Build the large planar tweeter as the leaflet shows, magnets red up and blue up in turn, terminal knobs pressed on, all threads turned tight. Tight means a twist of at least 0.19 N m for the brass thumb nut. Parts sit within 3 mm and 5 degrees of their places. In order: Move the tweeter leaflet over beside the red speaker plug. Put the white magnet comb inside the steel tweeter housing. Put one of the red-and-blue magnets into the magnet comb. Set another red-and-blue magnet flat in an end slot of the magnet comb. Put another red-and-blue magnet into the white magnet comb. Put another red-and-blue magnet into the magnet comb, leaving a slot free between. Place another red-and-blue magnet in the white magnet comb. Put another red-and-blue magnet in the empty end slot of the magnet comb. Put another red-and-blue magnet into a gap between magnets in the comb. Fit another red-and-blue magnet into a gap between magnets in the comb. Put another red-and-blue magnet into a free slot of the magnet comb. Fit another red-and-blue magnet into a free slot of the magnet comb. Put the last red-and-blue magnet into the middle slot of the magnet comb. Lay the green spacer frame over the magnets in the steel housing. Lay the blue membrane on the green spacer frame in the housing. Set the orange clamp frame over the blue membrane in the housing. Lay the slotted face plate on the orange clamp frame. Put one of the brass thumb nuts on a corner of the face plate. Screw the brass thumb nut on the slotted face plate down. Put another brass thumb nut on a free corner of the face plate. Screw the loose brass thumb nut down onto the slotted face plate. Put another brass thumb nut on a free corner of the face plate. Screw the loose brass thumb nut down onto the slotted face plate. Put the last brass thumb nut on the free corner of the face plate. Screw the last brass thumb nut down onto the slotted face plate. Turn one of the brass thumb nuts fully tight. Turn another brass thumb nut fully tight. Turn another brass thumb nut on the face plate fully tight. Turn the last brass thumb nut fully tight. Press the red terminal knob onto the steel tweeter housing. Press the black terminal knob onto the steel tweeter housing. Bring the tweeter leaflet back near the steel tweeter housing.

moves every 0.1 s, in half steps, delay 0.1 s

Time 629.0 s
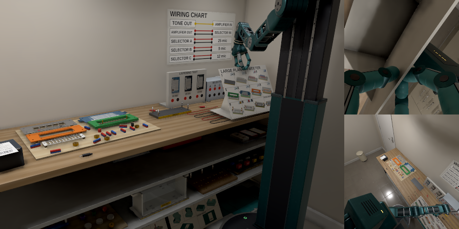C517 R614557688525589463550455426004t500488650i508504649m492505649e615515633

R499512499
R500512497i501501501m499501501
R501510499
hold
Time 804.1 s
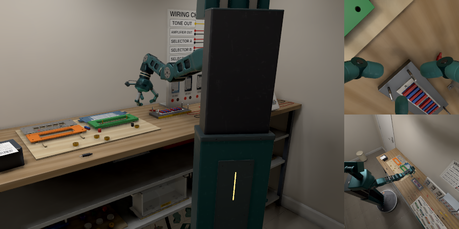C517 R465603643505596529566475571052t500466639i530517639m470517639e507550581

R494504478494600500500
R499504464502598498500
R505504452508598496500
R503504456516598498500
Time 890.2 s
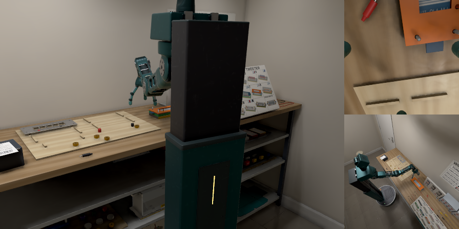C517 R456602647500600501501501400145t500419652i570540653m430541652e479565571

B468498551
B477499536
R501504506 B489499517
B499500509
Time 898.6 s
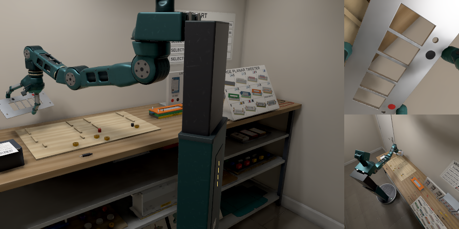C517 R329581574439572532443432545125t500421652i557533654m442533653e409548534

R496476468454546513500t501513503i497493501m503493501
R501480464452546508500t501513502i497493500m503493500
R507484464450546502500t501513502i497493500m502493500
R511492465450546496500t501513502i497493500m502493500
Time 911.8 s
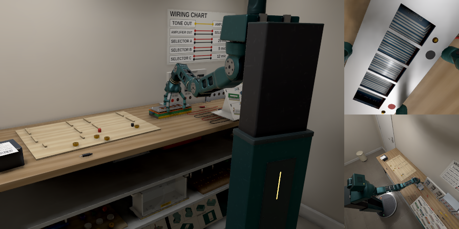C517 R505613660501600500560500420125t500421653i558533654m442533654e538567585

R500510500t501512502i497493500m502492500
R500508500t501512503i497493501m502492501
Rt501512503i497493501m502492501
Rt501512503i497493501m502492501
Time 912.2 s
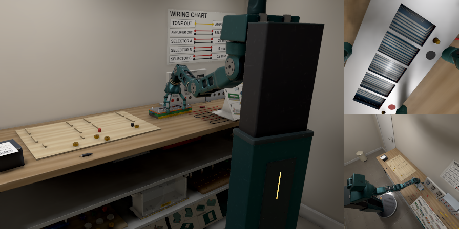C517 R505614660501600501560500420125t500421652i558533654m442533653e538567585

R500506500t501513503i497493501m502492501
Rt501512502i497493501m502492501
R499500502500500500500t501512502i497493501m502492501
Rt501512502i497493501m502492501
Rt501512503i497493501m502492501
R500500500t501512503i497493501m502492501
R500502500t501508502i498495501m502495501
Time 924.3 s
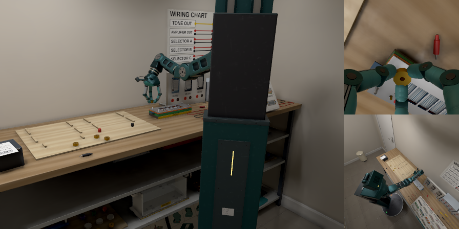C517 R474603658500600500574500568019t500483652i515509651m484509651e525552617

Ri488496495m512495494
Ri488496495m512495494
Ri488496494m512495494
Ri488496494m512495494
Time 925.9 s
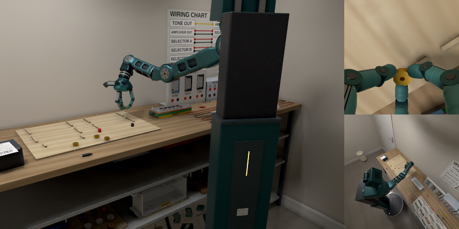C517 R436602617500600500545500589019t500483652i515509651m484509651e498552596

Ri488496494m512495494
R503498505i488496494m512495494
Ri488496495m512495494
Ri488496495m512495494
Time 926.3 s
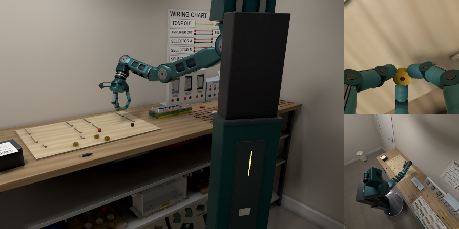C517 R434602615500600500544500590019t500483652i515509651m484509651e497552595

Ri488496495m512495494
Ri488496494m512495494
Ri487496494m512495494
Ri487496494m512495494
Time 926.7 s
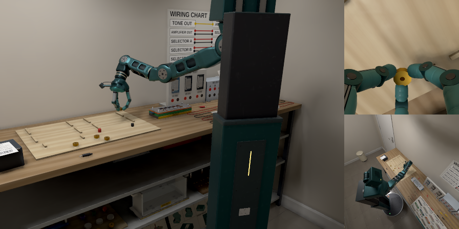C517 R434602615500600500544500590019t500483652i516509651m484509651e497552596

Ri488496494m512495494
Ri488496494m512495494
Ri488496494m512495494 B500500502
Ri488496495m512495495 B500500512
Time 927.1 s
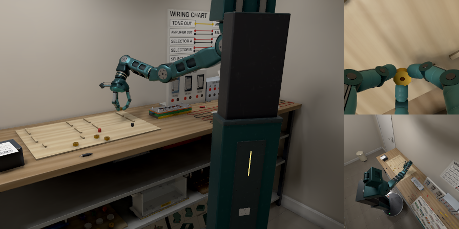C517 R434602615500600500544500590019t500483652i515509651m484509651e497552595

Ri488496495m512495495 B500500526
R499500498i488496495m512495494 B500500534
Ri487496494m512495494 B500500529
Ri487496494m512495494 B500500514
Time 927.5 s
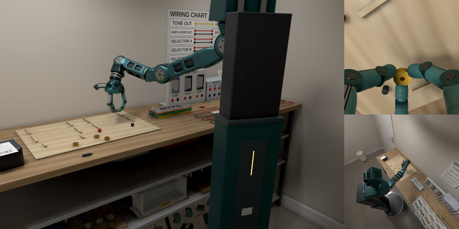C517 R429602605500600500537500593019t500483652i516509651m484509651e494552591

R503498503i487496494m512496494
Ri487496494m512496494
Ri487496494m512496494
Ri487496494m512496494
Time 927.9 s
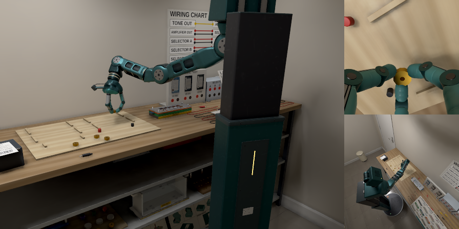C517 R428602604500600500536500593019t500483652i516509651m484509651e492552589

Ri487496494m512496494
Ri487496494m512496494
R500500500i487496494m512496494
Ri487496494m512496494
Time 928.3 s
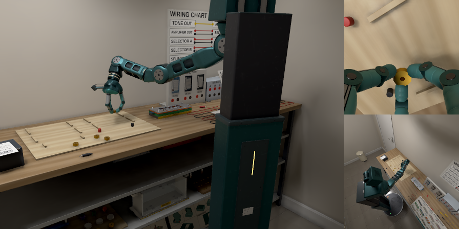C517 R428602604500600500536500593019t500483652i516509651m484509651e492552589

Ri487496494m512496494
Ri487496494m512496494 B500500498
Ri487496494m512496494 B500500489
Ri487496494m512496494 B500500475
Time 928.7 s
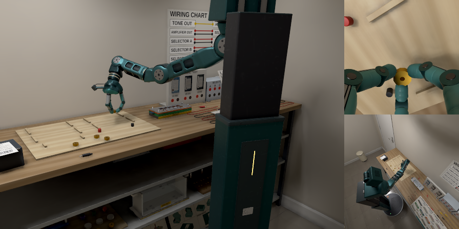C517 R429602605500600500537500593019t500483652i516509651m484509651e493552590

R503500503i487496494m512496494 B500500467
Ri487496494m512496495 B500500472
Ri487496494m512496495 B500500489
R497498497i487496494m512496495 B500500509
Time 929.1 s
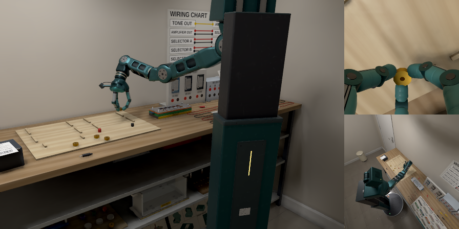C517 R435602616500600500544500590019t500483652i516509651m484509651e498552596

Ri487497494m513496494 B500500528
R497500495i487497494m513496494 B500500544
R499502496i487497494m513496494 B500500556
Ri487497494m513496494 B500500565
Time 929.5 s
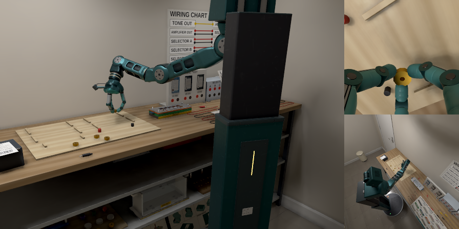C517 R426603599500600500533500595019t500483652i515509651m484509651e491552587

Ri487497494m513496494 B500500569
R499498497i487497494m513496494 B500500569
Ri487497494m513496494 B500500565
Ri487497494m513496494 B500500558
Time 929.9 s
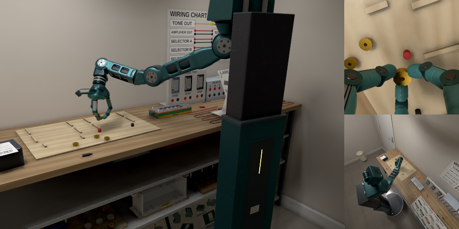C517 R415603568500600500512500599019t500483652i515509651m484509651e481552570

R501500503i487497494m513496494 B500500546
R502500504i487497494m513496494 B500500531
R502498504i487497494m513496494 B500500515
R501498506i487497494m513496494
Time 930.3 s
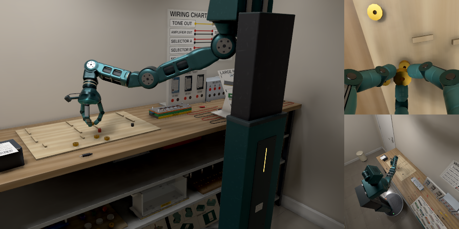C517 R412603552500600500502500600019t500483652i515509651m484509651e478552561

Ri487497494m513496494
R502500501i487497494m513496494
Ri487497494m513496494
Ri487497494m513496494
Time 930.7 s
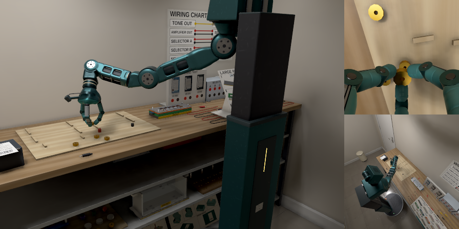C517 R413603553500600500502500600019t500483652i515509651m484509651e478552561

Ri487497494m513496494
Ri487497494m513496494
Ri487497494m513496494
Ri487497494m513496494
Ri487497494m513496494
R500498500i487497494m513496494
Ri487497494m513496494e500508500
Ri487497494m513496494e497516500
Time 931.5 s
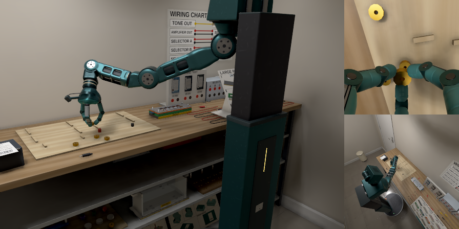C517 R413602553500600500502500600019t500483652i515509651m484509651e478552561

Ri487497494m513496494e497520500
Ri487497494m513496494e496522502
Ri487497494m513496494e494526501
Ri487497495m513496494e494526501
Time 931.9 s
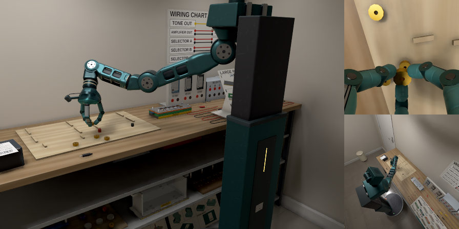C517 R413603553500600500502500600019t500483652i515509651m484509651e477558561

Ri487497495m513495494e494522501
Ri487497494m513495494e494520501
Ri487497494m513496494e494518501
R500500500i487497494m513496494e496514502
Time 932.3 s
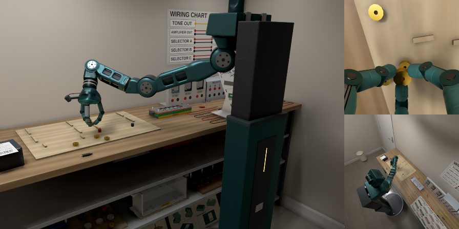C517 R413602553500600500502500600019t500483652i515509651m484509651e476562562

R500500500i487497494m513496494e497510500
Ri487497494m513496494
Ri487497494m513496494
Ri487497494m513496494
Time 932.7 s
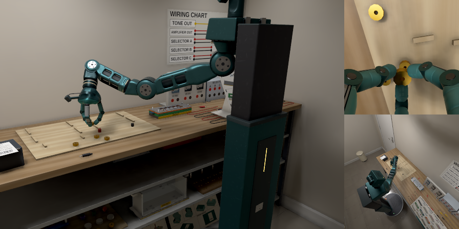C517 R412602553500600500502500600019t500483652i515509651m484509651e476564562

Ri487497494m513496494
Ri487497494m513496494
Ri487497494m513496494
R478498498498496509500i487497494m513496494
R453496495498492522500i487497494m513496494
R430492494500486534500i487497494m513496494
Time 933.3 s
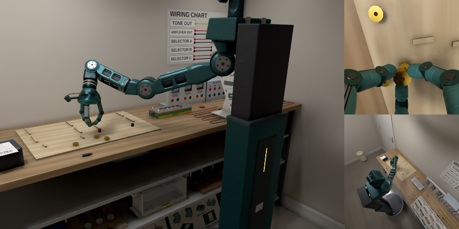C517 R409602553495600499500501600019t500483652i515509651m484509651e475561562

R419490495504478542500i487497494m513496494
R440492494514456540500i487497494m513496494
R471498494526432534500i487497494m513496494
R483500496534420531500i487497494m513496494
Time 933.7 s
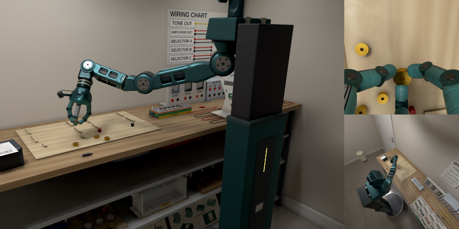C517 R395601552468595500475491596019t500483652i515509651m484509651e473557560

R482496500540420527500i487497494m513496494
R478494505545422527500i487497494m513496494
R474494512549424525500i487497494m513496494
R479496516552424519500i487497494m513496494
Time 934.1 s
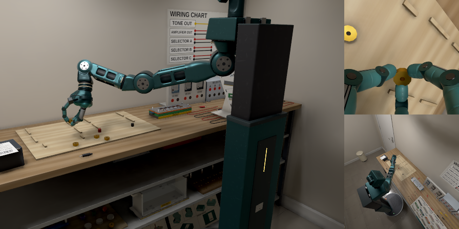C517 R390600553447585503432456559019t500483652i515509651m484509651e473556556

R486494520552424512500i487497494m513496494
R493498521553422505500i487497494m513496494
R502500520555422496500i487497494m513496494
R513502519553424486500i487497494m513496494
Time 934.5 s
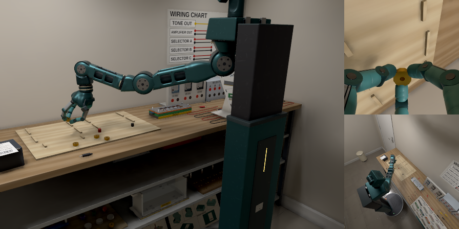C517 R387599557439580501421440492019t500483652i515509651m484509651e472556552

R523504516551424480500i487497494m513496494
R527504512547424474500i487497494m513496494
R528506507545424470500i487497494m513496494
R526502503544422469500i487498494m513496494
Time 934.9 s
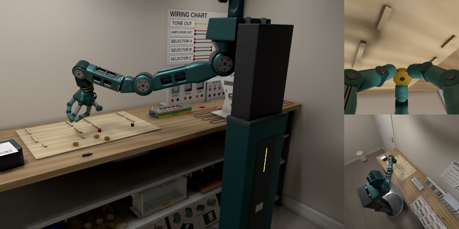C517 R392600560453588500436466431019t500483652i515509651m484509651e472557548

R530500501541422469500i487498494m514496494
R543494502535420470500i487498494m514496494
R558494501531418469500i487498494m514496494
R567496498524414471500i487497494m513496494
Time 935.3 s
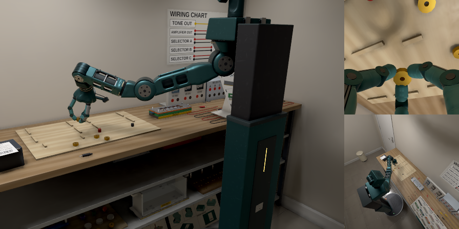C517 R400600561473596504486501401019t500483652i515509651m484509651e477568544

R569502492517412473500i487497494m513496493
R569508489509410474500i487498494m513496493
R566512489502410473500i487498494m513496494
R553512495501410477500i487497494m513496494
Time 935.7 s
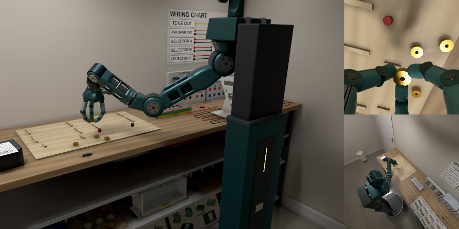C517 R416601559490599503551508414019t500483652i516509651m485509651e485583546

R538508498498410483500i487497494m513496494
R523504501498426490500i487497494m513496494
R510502503500446497500i487497494m513496494
R504500501500470500500i487497494m513496494
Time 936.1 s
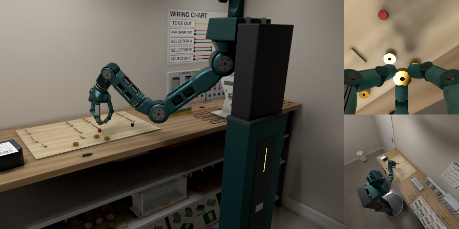C517 R423602558500600501591500458019t500483652i516509651m485509651e489588550

R500498500498490499500i487498494m513496494
R500500500498498499500i487498494m513496494
Ri487498494m513496494
Ri487498494m513496494
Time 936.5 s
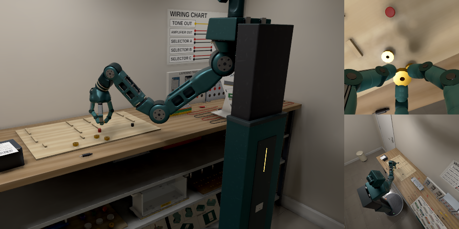C517 R423602558500600500594500467019t500483652i516509651m485509651e489588551

Ri487498494m513496494 B495500508
Ri487498494m513496494 B484500524
R502498494i487498494m513496494 B471499542
Ri487498495m513496494 B462498555
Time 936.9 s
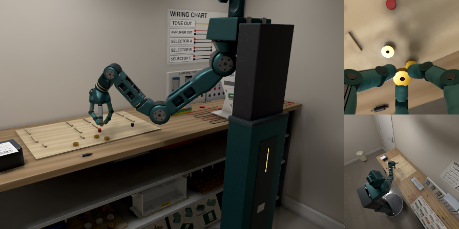C517 R424603549501600499596499471019t500483652i516509651m485509651e493588541

R505494489i487498495m513496494 B459498561
Ri487498495m513496494 B460498558
Ri486497494m513496494 B466498549
R498502507i486497494m513496494 B477499534
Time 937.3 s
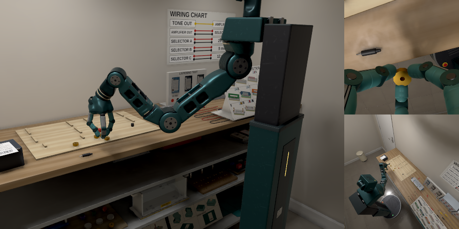C517 R437602509500600501599500488019t500483652i516509651m485509651e503588515

Ri486497494m513496494 B490500514
R496502508i486498494m513496494 B499500498
Ri486498494m513496494 B503500487
R496502505i486498494m513496494 B504500477
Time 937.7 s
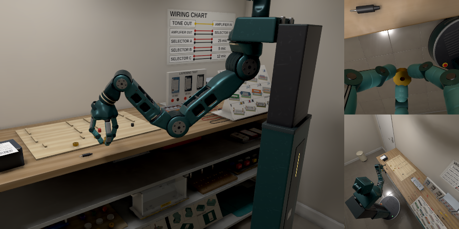C517 R440602502500600501600500491019t500483652i516509651m485509651e505588513

R501500502i486498494m513496494 B505500469
Ri486498494m513496494 B507499461
Ri486498495m513496495 B509499453
R498500504i486498495m513496495 B510499445
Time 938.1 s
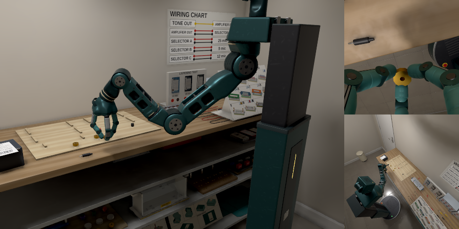C517 R437602519500600500598500481019t500483652i516509651m485509651e503588524

Ri486498494m513496494 B511499439
Ri486498494m514496494 B511499434
Ri486498494m514496494 B512499429
Ri486498494m514496494 B513499425
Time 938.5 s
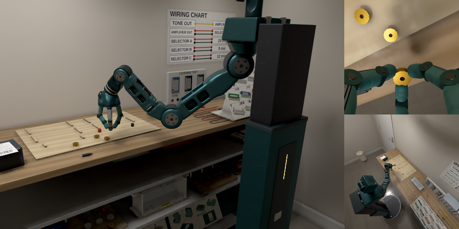C517 R437602551500600500593500463019t500483652i515509651m484509651e503588544

R500500503i486498494m514496494 B514499421
Ri486498494m514496494 B514499420
Ri486498494m514496494 B515499419
Ri486498494m514496494 B515499420
